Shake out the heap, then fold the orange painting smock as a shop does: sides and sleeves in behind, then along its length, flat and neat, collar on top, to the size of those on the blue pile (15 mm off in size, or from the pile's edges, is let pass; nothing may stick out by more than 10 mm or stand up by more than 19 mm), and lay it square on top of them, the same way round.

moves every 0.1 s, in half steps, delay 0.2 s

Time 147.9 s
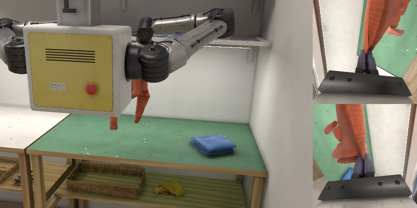C517 R480553626483574565511436576004e564510567 L427553634534574558490565424004e330528601

hold
hold
hold
hold
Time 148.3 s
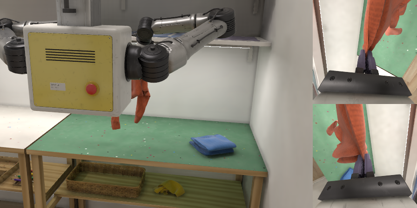C517 R480553626483574565511436576004e564510567 L427553634534574558490565424004e330528601

hold
hold
hold
hold
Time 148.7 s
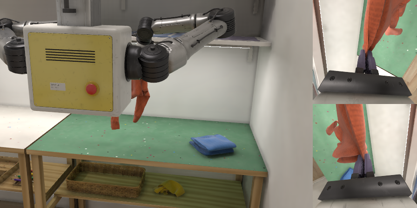C517 R480553626483574565511436576004e564510567 L427553634534574558490565424004e330528601

hold
hold
hold
hold
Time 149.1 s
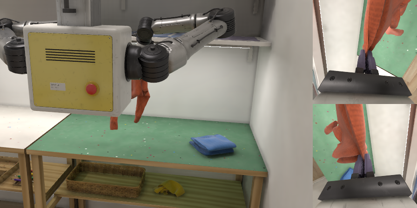C517 R480553626483574565511436576004e564510567 L427553634534574558490565424004e330528601

hold
hold
hold
hold
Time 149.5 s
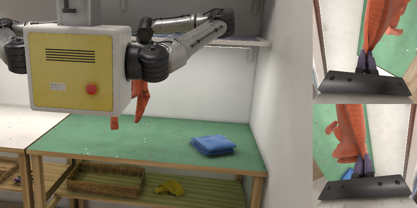C517 R480553626483574565511436576004e564510567 L427553634534574558490565424004e330528601

hold
hold
hold
R497494476 L497496476
R494490452 L493490450
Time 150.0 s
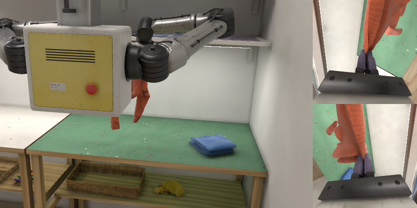C517 R480553626483574565511436576004e564510567 L427553634534574558490565424004e330528601

R493488434 L491488435
R492490437e501478483 L490490438
R494492455e500482488 L494492455
R499496487 L499496487
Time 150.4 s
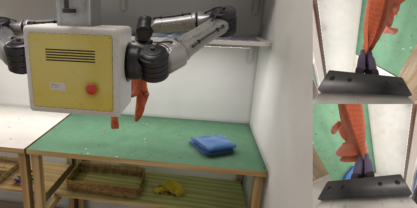C517 R479551616483574565511435576004e565508565 L425551624534574558490565424004e329527600

R507498554502500499500 L508498556503500501500
R516498619508500498500 L518498618507500500500e515510514
R520502652512500497500 L521504651512500497500
R522512644513500499500e480526536 L518512646514500496500
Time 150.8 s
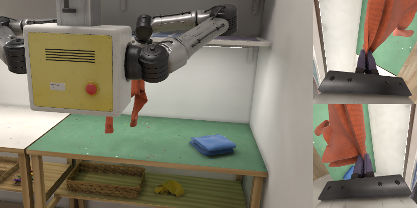C517 R480550624483573567510434574004e564508566 L427550631534573559489566425004e330526601

R514524592 L511526592511500498500
R507540538506500499500 L504538537
R504588514506500499500 L501588513507500500500
R502638515509500499500 L500638516509500499500
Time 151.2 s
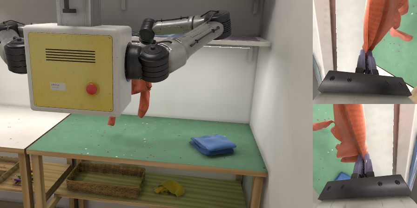C517 R483553644484569571510430571004e561512571 L429554651535568564490571430004e334530604

R502660515509500499500e497598530 L502660515e503590501
R500652504506498499500e497594523 L500654507506500499500e503586498
R498630480e500586512 L497632483e498574492
R495608454e504576502 L495608454
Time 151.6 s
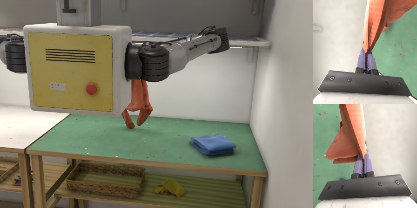C517 R483585647484565574509426567004e560532578 L430585655535565567491574433004e334549605

R491594431498500501500e508566493 L490594429496500500500
R491588419494500501500e506562491 L488588418494500501500
R489588413491500501500e505564490 L488588414492500502500
R488586411491500501500e499564491 L488586414491500501500
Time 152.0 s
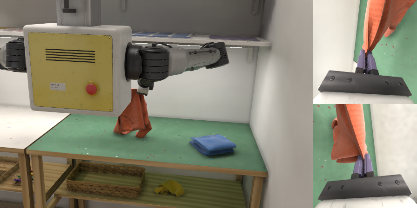C517 R481604636484566574509427567004e561543577 L428604644535566566491573432004e333558602

R488586414491500501500e497566490 L488586414491500501500
R488586414491500501500e494566490 L488586414492500502500
R488586414491500501500e491566489 L489588413492500502500
R489586413491500501500 L489586413491500501500
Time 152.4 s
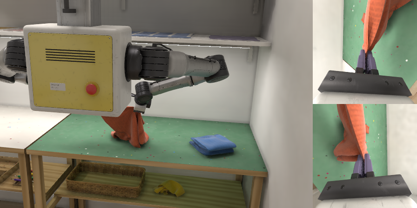C517 R479624616483571569510432573004e561561575 L425624623535571562490568428004e330573596

R489586413491500501500 L488586414491500501500
R489586413491500501500 L487586412489500502500
R488586414491500501500e485570476 L488586414491500501500
R488584414491500501500e481566476 L488586414491500501500
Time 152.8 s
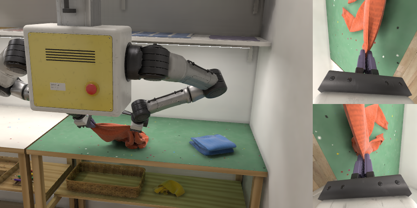C517 R476640599483574565511436576004e560572572 L423640607534574558490564424004e329583590

R488584414491500501500e481566472 L488584414491500501500
R489580416491500501500e483564468 L490580417492502502500
R491556440e488546477 L491556440494500501500
R496526467 L495526468
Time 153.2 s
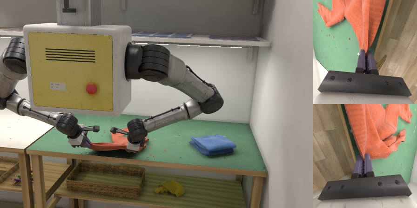C517 R473660579483579559512442580004e555591564 L420661587533578552489558420004e330597579

R499506491 L498506492
L500502500
hold
hold
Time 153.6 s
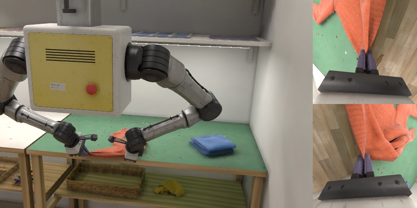C517 R473664575483579559511442581004e554594562 L420664583533579552489557419004e330599577

hold
R500500500498500501524
hold
hold
hold
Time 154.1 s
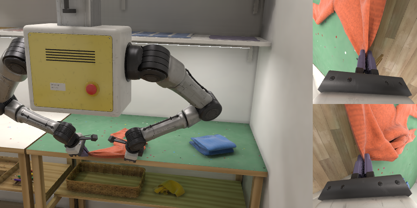C517 R473664575482579559512443581004e554594563 L420664582533579551489557419004e330599577

hold
hold
hold
hold
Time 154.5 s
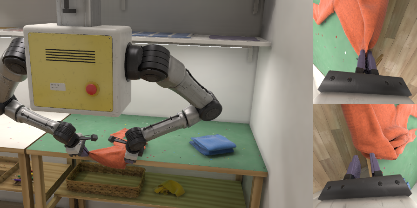C517 R473664575482579558512443581028e554594562 L420664582533579551489557419004e330599577

R502498499
R503488493
R505476485500500500503
R509456476
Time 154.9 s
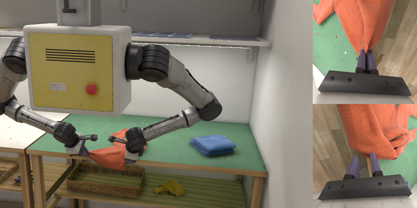C517 R473663575482579558512443581028e555593562 L420664582533579551489557419004e330599577

R512440474499502503500e521480492
R520440509489522513500e532466495
R527450552478544525505e538456493
R529458576475556532500e538454493
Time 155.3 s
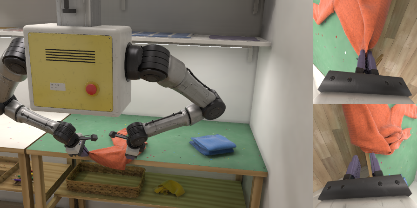C517 R475655570482579558513443581028e558591561 L420664582533579551489557419004e330599577

R529460576475558532500e529458494
R526464573474560530500e521464499
R521470574474562527503e512472504
R519480573476562526500e502482508
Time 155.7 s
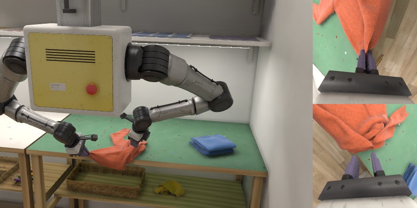C517 R481645583485585550552463577033e566582560 L420664582533579551489557419004e330600577

R515488571478562525500
R512494570478562522500
R509498569477562521500
R508502570478564518500
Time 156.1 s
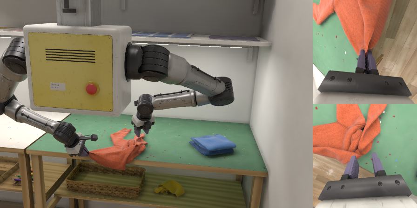C517 R485641599488591540586489549036e567578561 L420664582533579551489557419004e330599577

R505502570480566517504e472508527
R502504569479566515500e468508531
R500504570481566514506e463510532
R497506568481566511500
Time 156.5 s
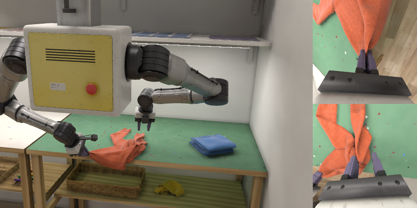C517 R486641615492596528600509498036e560580567 L420664582533579551489557419004e330599577

R495506566482566509504
R494510567481566507500
R491512566483568506500
R487516567483568503500
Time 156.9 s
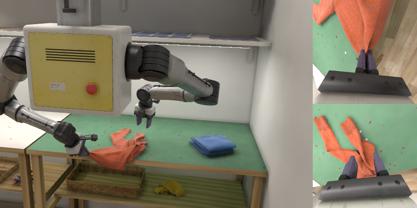C517 R486642630495598517586513450043e550583574 L420664582533579551489557419004e330599577

R484518566484568500503e427508542
R481520565486568499500
R481520561487564498500
R487516536492540498500
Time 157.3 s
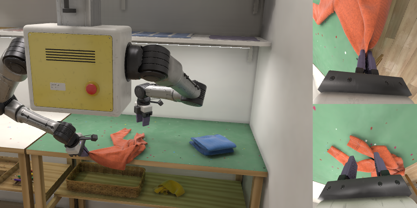C517 R483645642498600506555506417046e539586580 L420664582533579551489557419004e330599577

hold
hold
R503500501
R498500501500500500500
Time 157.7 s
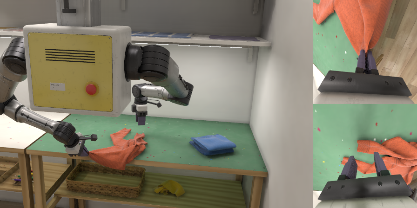C517 R481648650500600500528500404046e528587585 L420664582533579551489557419004e330599577

R498500501
hold
hold
hold
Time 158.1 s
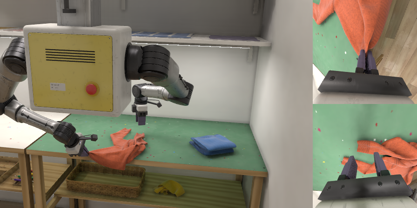C517 R481648650500600500527500404046e528587585 L420664582533579551489557419004e330599577

R499514503500510500500
R499528505500522500500
R496536505500526500500
R496534505500526500500
R499534505500526500500
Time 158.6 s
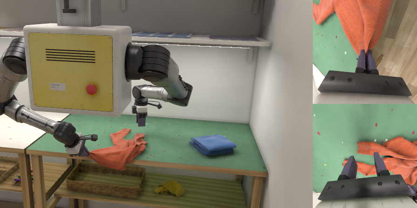C517 R481652651500600500518500402046e525589585 L420664582533579551489557419004e330599577

R499534505502526499500
R499534505502526499500
R496532505500524500500
R499528503500514500500
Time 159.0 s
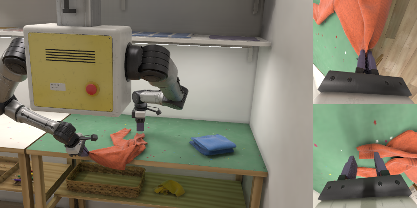C517 R480659652500600500501500400046e521591585 L420664582533579551489557419004e330599577

R500524500
R500524500
R501522502
R498512501
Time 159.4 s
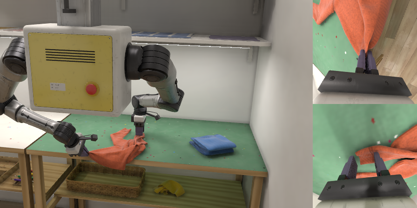C517 R480665653500600500490500401046e517594584 L420664582533579551489557419004e330599577

hold
R500502500
hold
R500502500501500502493
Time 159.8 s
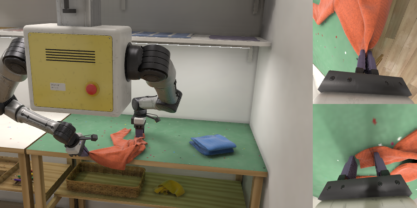C517 R480667653500600500490500400046e515594584 L420664582533579551489557419004e330599577

hold
hold
hold
hold
hold
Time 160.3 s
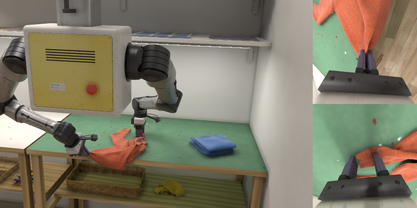C517 R480667653500600500490500401039e515595584 L420664582533579551489557419004e330599577

R500502500502500499490
R500502500502500499490
hold
R501502502500500500503
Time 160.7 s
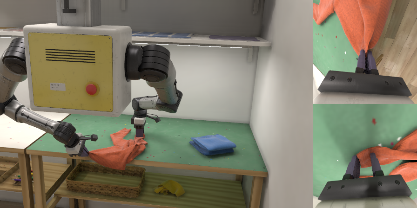C517 R480667652500600500490500401029e515595584 L420664582533579551489557419004e330599577

R501502502500500500494
R500502500500500500490
R500502500500500500490
R500502500500500500490
hold
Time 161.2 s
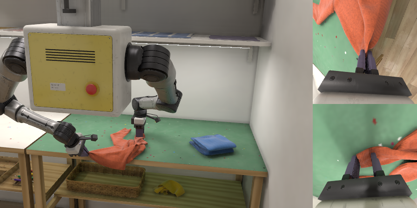C517 R480667653500600500490500401033e515594584 L420664582533579551489557419004e330599577

R500502500502500499490
hold
hold
hold
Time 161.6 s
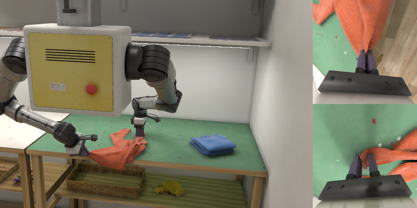C517 R480667653500600500490500401016e515594584 L420664582533579551489557419004e330599577

R501502502500500500494
hold
hold
hold
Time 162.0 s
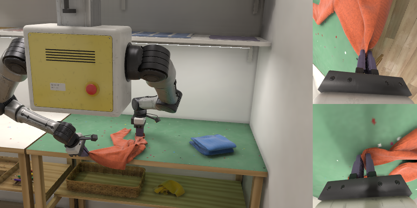C517 R480667652500600499490499401010e515594584 L420664582533579551489557419004e330599577

R500502500503500501496
hold
R500502500500500500500
R500502500500500500503
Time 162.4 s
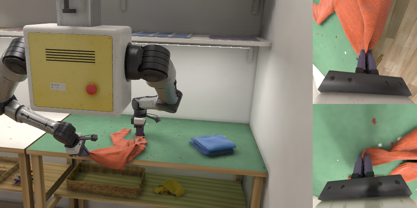C517 R480667653500600500490500401004e515595584 L420664582533579551489557419004e330599577

R501502502500500500495
Re500494504
hold
hold
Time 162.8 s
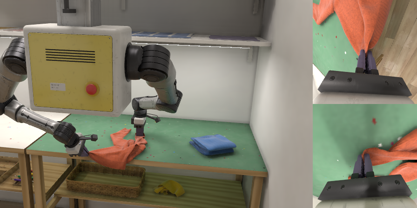C517 R480667653500600500490500401004e515594584 L420664582533579551489557419004e330599577

hold
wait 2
R502478496500496500500 L500500500500500500524
R505454492500492500500
R510442489500490500500
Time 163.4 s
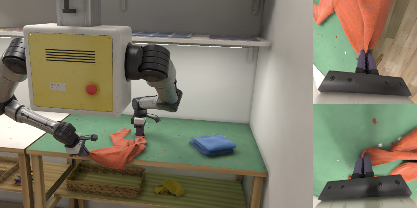C517 R480667653500600500490500401003e517594584 L420664582533579551489557419004e330600577

R512446486500490500500 L500498500500502500525
R513450483500488500500 L496488493
R516452481500488500500 L492474486500500500510
R523454479499490498500 L485456479
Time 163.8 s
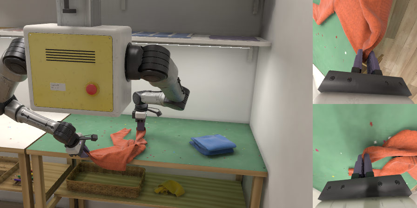C517 R481657650500600500496500400003e525591583 L420664582534579551489557419020e330599577

R529456475497490499500e550478491 L482442478498500501500e479476501
R533458470498488501500 L492442514494502506500
R540458469500488500500 L507448561487502510504
R548460467500490500500 L518456587486504511500
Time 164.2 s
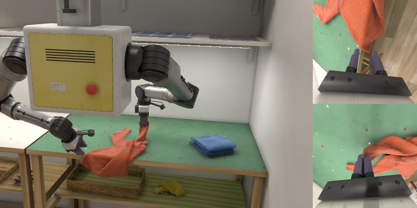C517 R486647646500600500504500400003e535588581 L417655578533579551489557419030e326596576

R550460463500490500500 L518460587484504512500
R554464458498490501500 L519472582484504512500e527444561
R557466456498488501500 L522480583484504512503
R565468453500488500500 L525490583484504512500
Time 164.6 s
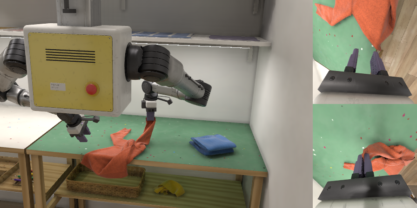C517 R497637637500600501513501401003e551583574 L420645595527587540481546413034e330583591

R563474453499490498500 L526498582484504512500
R540484469 L529502578484504512500
L533500581484504512504
L537500580484504512500
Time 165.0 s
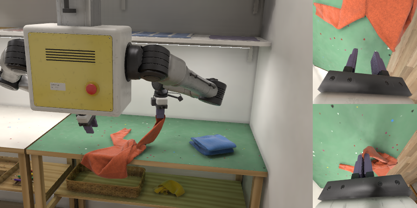C517 R508632629500600501520500402003e561580566 L424643611521593531476535410037e336577598

R498500501500498500500 L542502577484504512500
L548504576484504512500
R502500499 L553504576486504511503e587488532
L555504575486504511500e594490527
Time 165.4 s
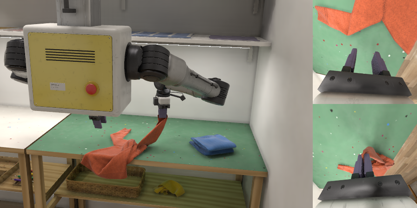C517 R510631627500600500521500402003e562579565 L432644628513597519471522407041e350573607

L556506573484504512500
L559508574484504512500
L559508570486504511500
L538506543
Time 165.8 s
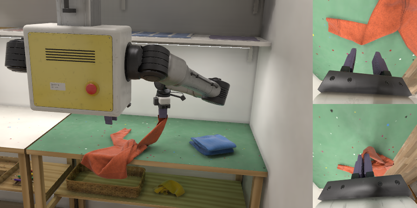C517 R510631627500600500521500402003e563579565 L445645646504600505466506406044e376572613

L514504515499500503503
L496502500501500502500
hold
L501500502
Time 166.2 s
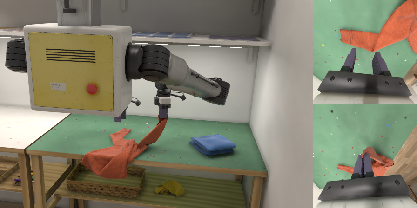C517 R510631627500600500521500402003e563579565 L452646653500600500464500407044e386573613

hold
hold
hold
hold
